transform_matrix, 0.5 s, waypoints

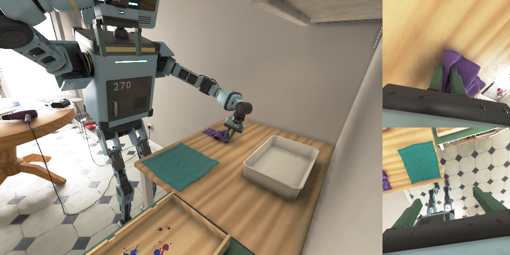R 392 -183 491, 0 0 -100, 0 -100 0, 110. L 501 366 19, -31 -14 -94, -84 -43 34, 16. Base. Camera 968 -487 510, -61 68 -41, 74 67 2
right matrix: 1.000 0.001 0.001 0.392 0.001 -1.000 0.002 -0.183 0.001 -0.002 -1.000 0.491; gripper: 0.110
left matrix: 0.448 -0.839 -0.308 0.501 -0.894 -0.425 -0.141 0.366 -0.013 0.339 -0.941 0.019; gripper: 0.016
base: 0.000 0.000 0.000

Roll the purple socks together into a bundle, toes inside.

right matrix: 1.000 0.001 0.002 0.391 0.001 -1.000 0.002 -0.183 0.002 -0.002 -1.000 0.492
left matrix: 0.447 -0.840 -0.307 0.500 -0.895 -0.424 -0.140 0.367 -0.012 0.337 -0.941 0.018; gripper: 0.000
base: 0.000 0.000 0.001
